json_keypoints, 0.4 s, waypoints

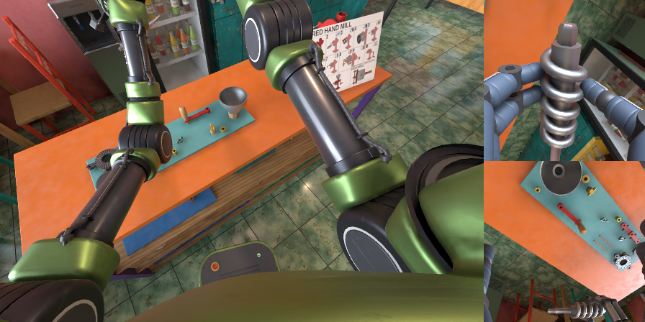R 772 -117 459, -10 11 -99, -94 32 13, 126, tips 0 -75 146, 12 74 147, -12 74 147. L 806 184 347, 42 13 -90, 64 65 40, 30, tips 0 22 144, 12 -25 146, -12 -25 146. Base. Camera 102 -14 673, 49 -12 -87, -23 -97 0
{"right": {"points": [784.4, -129.5, 578.0, 841.0, -139.8, 449.8, 703.7, -93.4, 468.8], "thumb": [0.0, -74.9, 145.6], "index": [11.5, 73.6, 146.7], "middle": [-11.5, 73.6, 146.7]}, "left": {"points": [755.0, 169.0, 454.9, 822.0, 200.6, 357.2, 789.6, 167.6, 337.2], "thumb": [0.0, 22.3, 143.5], "index": [11.5, -25.2, 145.9], "middle": [-11.5, -25.3, 146.2]}, "base": [0.0, 0.0, 0.000]}

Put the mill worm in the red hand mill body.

{"right": {"points": [785.1, -133.6, 577.4, 841.5, -143.8, 449.1, 704.3, -97.4, 468.3]}, "left": {"points": [755.0, 165.3, 456.4, 817.4, 191.9, 355.9, 794.6, 168.7, 341.8], "thumb": [0.0, -16.9, 121.4], "index": [11.5, 13.6, 126.1], "middle": [-11.5, 13.5, 126.2]}, "base": [26.1, -102.1, -0.074]}
